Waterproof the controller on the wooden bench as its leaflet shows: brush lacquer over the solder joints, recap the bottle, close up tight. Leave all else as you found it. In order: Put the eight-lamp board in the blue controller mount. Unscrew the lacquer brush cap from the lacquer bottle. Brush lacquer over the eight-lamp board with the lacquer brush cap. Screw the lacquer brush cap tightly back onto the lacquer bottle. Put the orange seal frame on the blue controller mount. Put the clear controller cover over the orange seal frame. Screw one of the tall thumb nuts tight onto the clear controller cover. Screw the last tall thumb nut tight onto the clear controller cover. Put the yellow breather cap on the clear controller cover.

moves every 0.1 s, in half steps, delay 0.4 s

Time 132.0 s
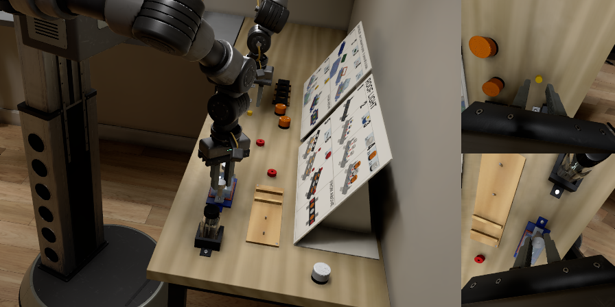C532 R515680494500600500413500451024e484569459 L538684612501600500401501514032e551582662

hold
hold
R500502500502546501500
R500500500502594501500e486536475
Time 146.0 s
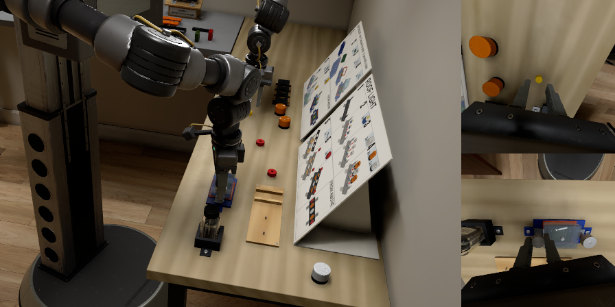C532 R515682494500600500500500600024e479586453 L538684612501600500401501514032e551582662

R501500498500618500500e500500500
R501500498500616500500
R501500498500614500500e505494504
R501500498500616500500
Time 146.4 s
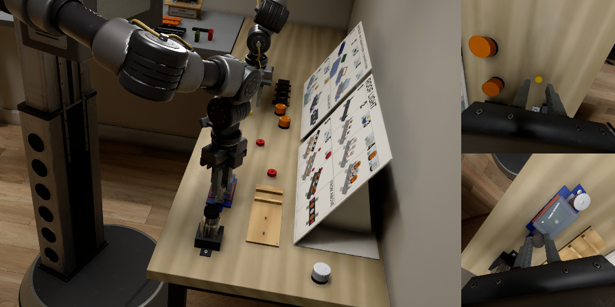C532 R515682494500600500574500567024e479588452 L538684612501600500401501514032e551582662

R501500498499616502500e503500503
R501500498499616502500e503498503
R501500498500616500500e500500500
R501500498500618500500e502494501
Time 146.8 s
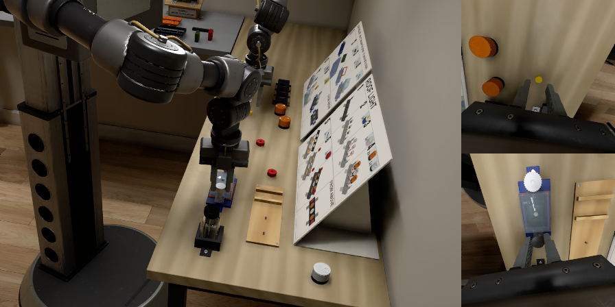C532 R515682494500600501600500490024e478589452 L538684612501600500401501514032e551582662

R500500500500618500500
R500500500499614502500e496512499
R500500500499610502506
R500500500500576500500e500502500
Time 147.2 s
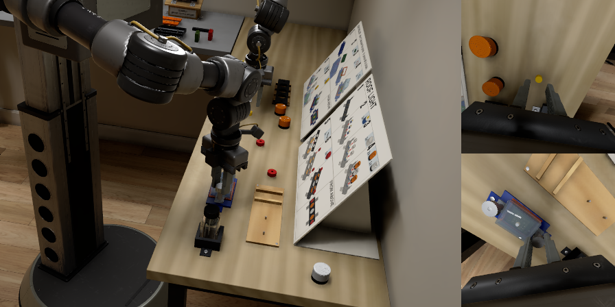C532 R515683494500600501559500419024e478589452 L538684612501600500401501514032e551582662

Re504488501
R500500500500466500500e511472506
R500500500500414500500
R498500499500388500500
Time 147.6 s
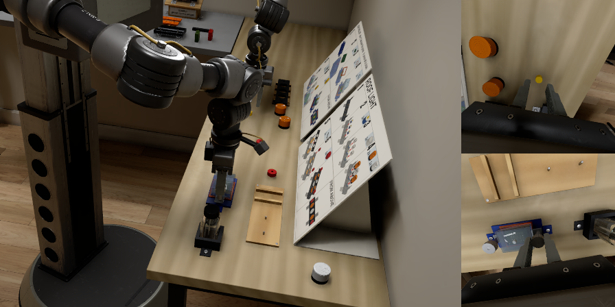C532 R515682494500600500485500401030e478591452 L538684612501600500401501514032e551582662

R498498499500384500500
R500498500500384500500
R500500500500382500500
R499500502500384500500
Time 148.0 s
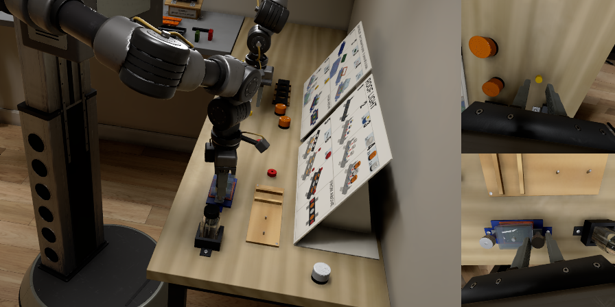C532 R515683494500600500517500401030e479587453 L538684612501600500401501514032e551582662

R500500500501382498500e508474507
R500500500500384500500
R498500499500384500500
R498498499500386500500
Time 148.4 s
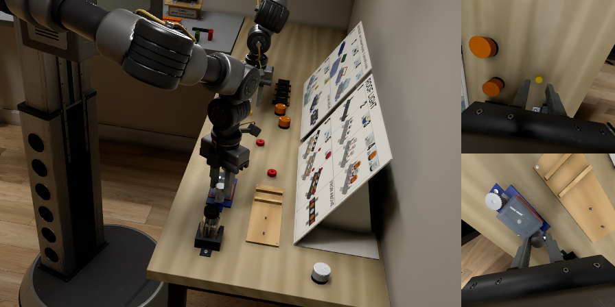C532 R515683493500600500578500437030e480583454 L538684612501600500401501514032e551582662

R500498500500386500500
R500500500500386500500
R500500500500386500500e500496500 Le500498500
R500500500501382498500
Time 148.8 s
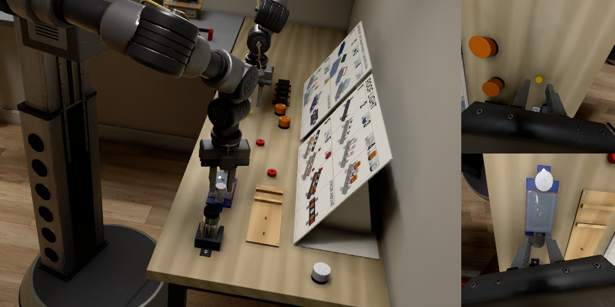C532 R515683494500600500599500517030e482578456 L538684612501600500401501514032e551582662

R500500500501382498500e498502495
R501500498500384500500e501500498
R500500500500386500500e499504497
R500498500500384500500
